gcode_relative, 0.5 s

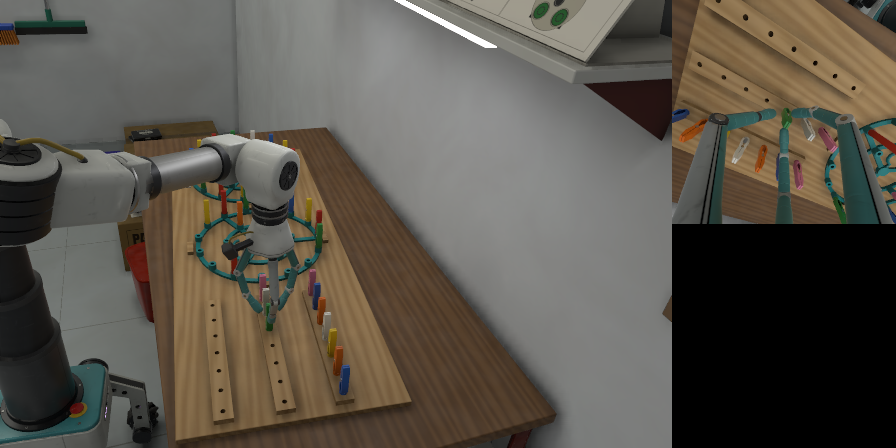R 547 -345 77, 0 0 -100, 0 100 0, 28, tips 0 -21 200, 18 10 200, -17 10 200. Base. Camera 436 -1111 769, 24 81 -54, 97 -24 7

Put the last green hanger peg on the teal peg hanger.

G91 G1 X-0.1 Y-0.4 Z0.5 A0.0 B0.0 C0.0 S16.7
M100 (index) -6.4 -4.1 -0.3
M100 (middle) 6.6 -3.6 -0.2
